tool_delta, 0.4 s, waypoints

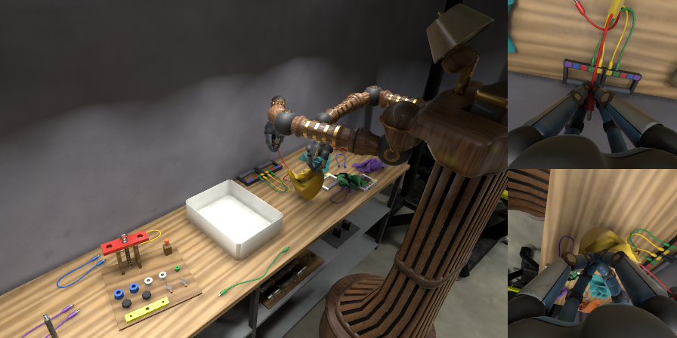R 377 944 1489, 6 100 8, -41 -5 91, 0, tips 0 -4 177, 9 5 178, 6 15 169, -9 12 178. L 172 978 1751, 1 100 0, 18 0 -98, 0, tips 0 6 182, 10 -2 184, -1 -9 182, -11 0 182. Base. Camera 1170, 3 54 84, 100 -5 0

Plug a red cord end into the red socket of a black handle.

R515488562500498500501t500528479i458495464m494482487r543487465 L462522546500500494500t500460472i444503455m501551456r550500456 B500500500
